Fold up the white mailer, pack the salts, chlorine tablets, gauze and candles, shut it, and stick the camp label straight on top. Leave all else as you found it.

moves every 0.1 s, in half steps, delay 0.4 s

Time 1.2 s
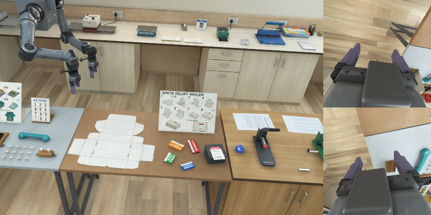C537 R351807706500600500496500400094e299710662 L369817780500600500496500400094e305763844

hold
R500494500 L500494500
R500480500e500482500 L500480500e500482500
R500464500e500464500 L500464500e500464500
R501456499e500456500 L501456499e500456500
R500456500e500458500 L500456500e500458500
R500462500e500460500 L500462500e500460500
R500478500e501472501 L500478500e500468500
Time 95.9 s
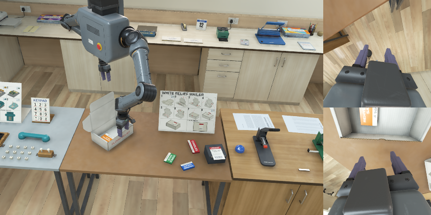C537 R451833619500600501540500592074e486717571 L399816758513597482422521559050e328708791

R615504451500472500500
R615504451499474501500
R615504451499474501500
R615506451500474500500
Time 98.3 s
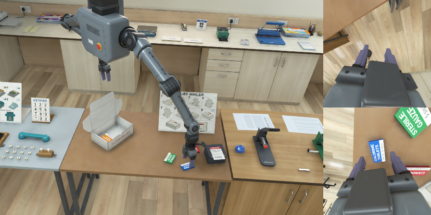C537 R556853574500600500459500591074e519716587 L399816758513597482422521559050e328708791

R501512499
hold
R501500499
hold
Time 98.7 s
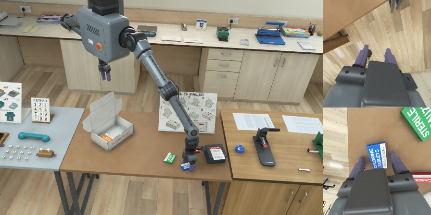C537 R556862574500600500459500591074e517730597 L399816758513597482422521559050e328708790

R500500500500500500465
hold
hold
hold
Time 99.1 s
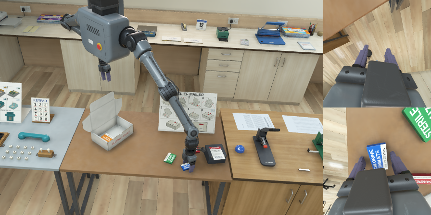C537 R557863574500600500459500591074e517733600 L399816758513597482422521559050e328708790

hold
hold
hold
hold
R493474501500502500493
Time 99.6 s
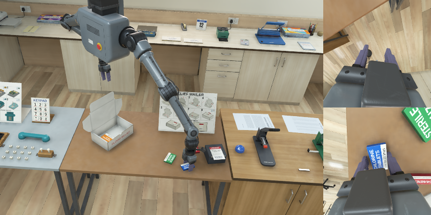C537 R557863574500600500459500591049e517733600 L399816758513597482422521559050e328708791

R490446502500502500504e496422421
R493432499500502500500
R483436509501504501500
R459438522501510501500
R434438528500514500500
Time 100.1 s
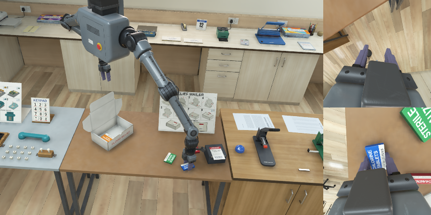C537 R556861575500600500460500591045e517729595 L399815759513598482422521559050e328708791

R413448538501518499500
R399460546503522500500
R389468548501526501500
R389474548501526501500
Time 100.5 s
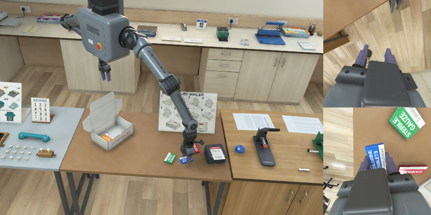C537 R551846576500600499463501593044e518709582 L399816758513597482422521559050e328708790

R387482546501524501500
R386486548501524501500e499502501
R386492548500526500500e486518492
R390496549500526500500e469530481
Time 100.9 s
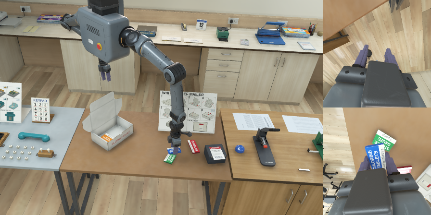C537 R529836586500600499479501598044e524691581 L399816758513597482422521559050e328708790

R385498546501526501500
R386498548500526500500
R387498549500524500500e443552478
R386498548500524500500e438552478
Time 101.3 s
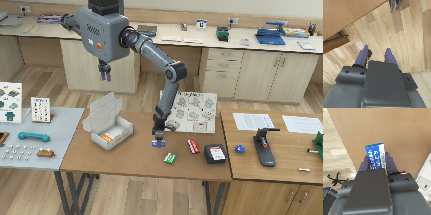C537 R504833596500600500499500600044e524691581 L399816758513597482422521559050e328708790

R389498548501526499500e423556478
R387500546500526500500e408558480
R387502549500524500500
R387502549500524500500
